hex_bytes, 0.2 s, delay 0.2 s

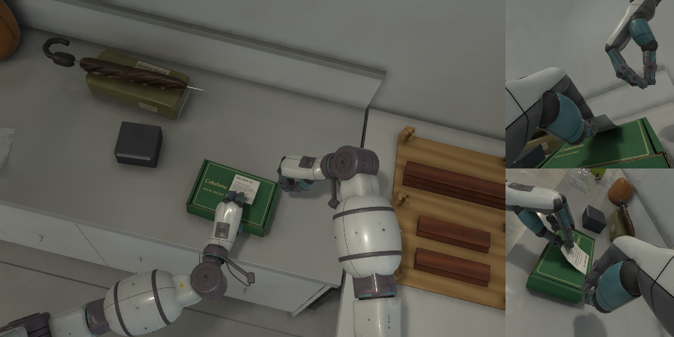R 218 1180 506, 0 100 0, -89 0 46, 0, tips 21 50 153, 30 64 154, 6 63 154. L 77 1217 476, 25 60 76, 1 78 -63, 0, tips 21 -50 152, 25 -65 155, 8 -56 78. Base. Camera 1342, 8 90 42, 100 -9 0

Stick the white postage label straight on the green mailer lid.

871A00863800800800FFF80080080080080080080080080080080E7FE800800800FFF800800800800800800800800800800800800
